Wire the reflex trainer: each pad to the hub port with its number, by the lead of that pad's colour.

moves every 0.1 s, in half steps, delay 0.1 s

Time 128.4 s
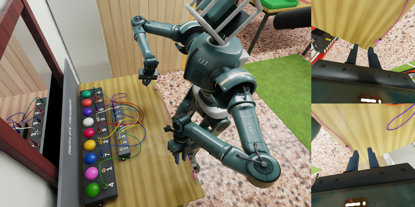C549 R488701462485592537402489486025e474631511 L534704328510592462589509545028e579634296

R550548576532490497500 L565558474474510482500
R551558572534490498500 L575558488475508480500
R546566562532490497500 L572554497474510482500
R534570546532490499500 L556550501474510482500
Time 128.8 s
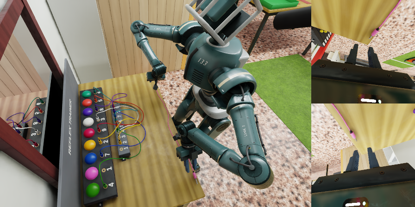C549 R498713477483581556403495477025e473639506 L549715324518581444592505538028e576640297

R522564530528492498500 L535546502478508483500
R510548514521494498500 L515536500483506486500
R503528503513496500500 L504522501490504493500
R502512501
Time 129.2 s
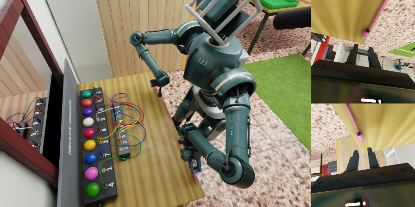C549 R501723481480571567404500472025e473649498 L553723324522571433595501532028e565648300

L500502500
R500500500500500500500
hold
hold
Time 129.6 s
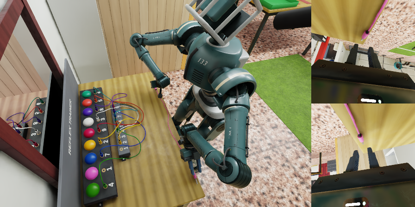C549 R501723481480571568404500472025e473650497 L553723324523571433595501533028e565648300

hold
hold
R502498501
R504498501
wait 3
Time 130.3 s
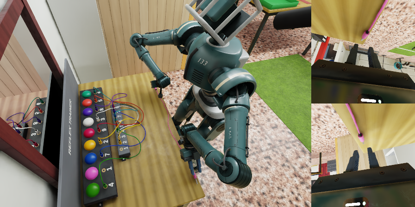C549 R502723481480571568404500472025e473650497 L553723324522571433595501533028e565648300

R498520499 L499520502501500498500
R496542499 L499540504
R498552499 L499548502499500497500
R500548500501500498500 L499544502
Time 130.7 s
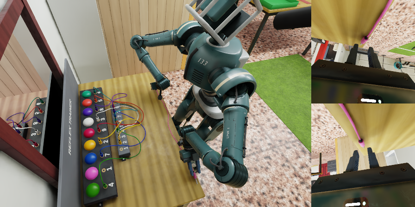C549 R501730481480570568404500472025e474654496 L553729324524571433595499533028e562651301

R500530500 L500528500
hold
hold
R500500500500500500475 L502500501500500500472
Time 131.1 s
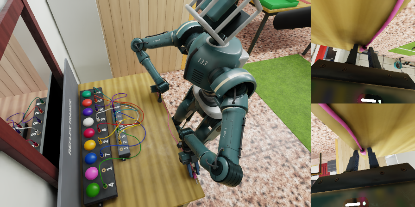C549 R501734481480570568404501472025e474656495 L553733324524570433595499533028e561653302

hold
hold
hold
hold
